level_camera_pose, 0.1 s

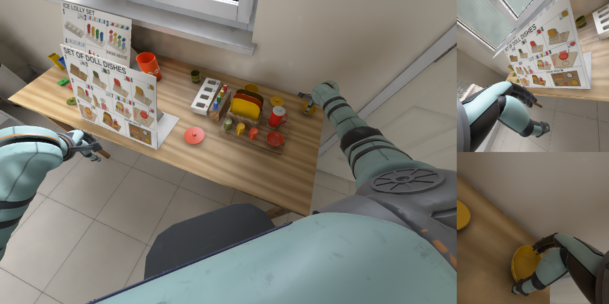R 430 621 583, 0 100 0, 54 0 84, 67, tips 13 0 105, 18 79 106, 3 79 105. L -378 446 225, 0 100 0, 51 0 -86, 42, tips 13 -12 105, 18 -67 106, 4 -67 105. Base. Camera 650, 3 89 46, 100 -4 0
R607655396500600500554500584067t500500500i500500500m500500500 L406612306500600500551500414042t500500500i500500500m500500500 B500500500

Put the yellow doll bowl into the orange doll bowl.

R607655396500600500554500584051t500507501i499496500m500497500 L406612306500600500551500414043i500499500
